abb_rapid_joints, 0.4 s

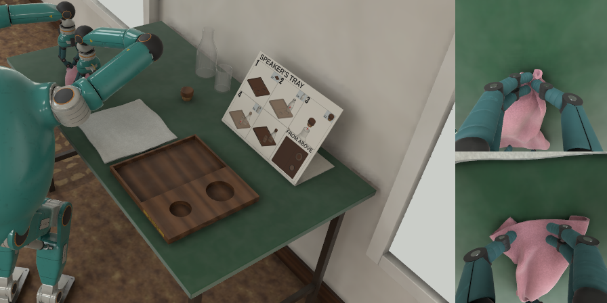R joints -39 141 81 119 -75 78 118, 428 -175 32, 2 -3 -100, -68 73 -3, 48, tips 0 -33 145, 12 33 147, -12 32 147. L joints 129 30 -80 64 -82 90 17, 595 -34 29, 0 0 -100, 70 -71 0, 0, tips 0 9 143, 12 -5 145, -12 -7 144. Torso joints 277. Base. Camera -1217 -821 1208, 77 4 -64, 13 -99 9
T_ROB_R: MoveAbsJ [-39.0,141.4,80.9,118.6,-75.1,78.2,118.5], vmax, fine, tool0;
T_ROB_R: g_MoveTo 47.9;
T_ROB_R: Set_thumb [0.0,-32.8,145.5];
T_ROB_R: Set_index [11.5,32.5,146.6];
T_ROB_R: Set_middle [-11.5,32.0,146.7];
T_ROB_L: MoveAbsJ [129.3,30.5,-80.4,64.4,-82.4,89.8,16.6], vmax, fine, tool0;
T_ROB_L: g_MoveTo 0.0;
T_ROB_L: Set_thumb [0.0,8.9,143.0];
T_ROB_L: Set_index [11.5,-5.5,145.1];
T_ROB_L: Set_middle [-11.5,-7.3,144.4];
Set_torso [276.6];
Set_base [0.0,0.0,0.0];

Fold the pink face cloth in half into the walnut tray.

T_ROB_R: MoveAbsJ [-39.2,141.6,79.3,119.0,-76.3,76.5,118.8], vmax, fine, tool0;
T_ROB_R: g_MoveTo 47.7;
T_ROB_R: Set_thumb [0.0,-32.9,145.4];
T_ROB_R: Set_index [11.5,32.2,146.5];
T_ROB_R: Set_middle [-11.5,31.6,146.8];
T_ROB_L: MoveAbsJ [129.1,30.3,-80.6,64.2,-82.4,89.9,16.5], vmax, fine, tool0;
T_ROB_L: Set_thumb [0.0,-9.2,132.9];
T_ROB_L: Set_index [11.5,9.7,137.4];
T_ROB_L: Set_middle [-11.5,6.5,138.0];
Set_torso [275.4];
Set_base [-0.1,-0.1,0.0];
